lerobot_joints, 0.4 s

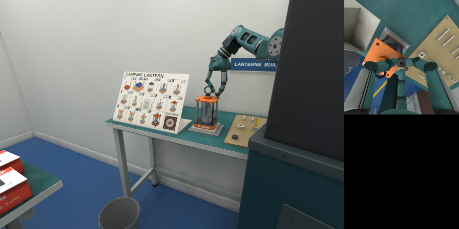R joints -55 30 77 33 -85 125, 314 446 188, 0 0 -100, 40 -91 0, 23, tips 0 -20 153, 17 10 153, -17 10 152. Torso joints 824. Base. Camera -408 41 370, 66 66 -35, 70 -72 -2
{"j1.pos": -55.4, "j2.pos": 30.3, "j3.pos": 77.3, "j4.pos": 33.5, "j5.pos": -85.0, "j6.pos": 125.4, "grip.pos": 16, "thumb_x.pos": 0.0, "thumb_y.pos": -20.3, "thumb_z.pos": 152.9, "index_x.pos": 17.0, "index_y.pos": 9.8, "index_z.pos": 152.7, "middle_x.pos": -17.0, "middle_y.pos": 9.8, "middle_z.pos": 152.5, "t1.pos": 824.5, "forward.pos": 0.0, "left.pos": 0.0, "turn_left.pos": 0.0}

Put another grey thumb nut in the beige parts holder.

{"j1.pos": -59.2, "j2.pos": 25.7, "j3.pos": 85.2, "j4.pos": 15.2, "j5.pos": -73.5, "j6.pos": 157.7, "grip.pos": 23, "thumb_x.pos": 0.0, "thumb_y.pos": -25.1, "thumb_z.pos": 153.1, "index_x.pos": 22.2, "index_y.pos": 12.8, "index_z.pos": 152.8, "middle_x.pos": -21.5, "middle_y.pos": 12.4, "middle_z.pos": 152.5, "t1.pos": 824.5, "forward.pos": 0.0, "left.pos": 0.0, "turn_left.pos": 0.0}
